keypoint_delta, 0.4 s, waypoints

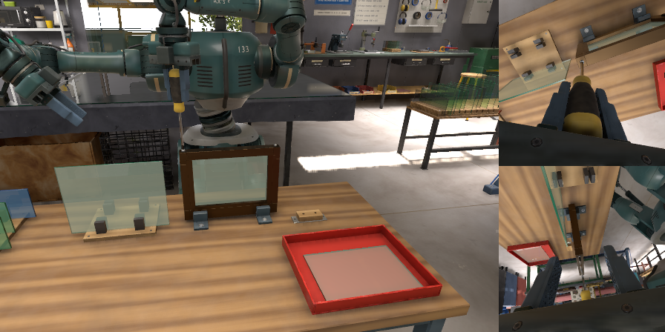R -401 202 728, 62 76 21, -31 0 95, 53. L -171 161 770, 0 100 0, 92 0 -39, 29. Base. Camera 1279, 0 41 91, 100 -1 0

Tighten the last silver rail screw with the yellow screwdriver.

R500500500 L496505500464499500545499503 B500500500
